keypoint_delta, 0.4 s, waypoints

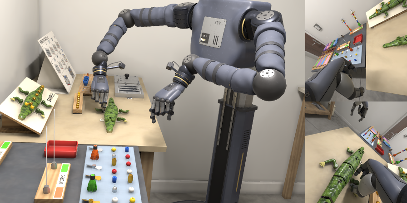R -177 498 1487, 1 100 -1, 22 -1 -98, 14, tips 16 26 124, 15 68 126, 7 43 72, -10 40 63, -21 39 58. L 69 424 1189, 0 100 0, 81 0 59, 34, tips 15 -13 124, 15 -80 125, 6 -43 74, -10 -41 66, -21 -39 60. Base. Camera 527, 3 29 96, 100 -9 0

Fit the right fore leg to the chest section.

R469461527503499497488500505t499501500i499498500m499501502r500500503l500500500 L500500500t500500500i500500500m500499499r500500499l500500500
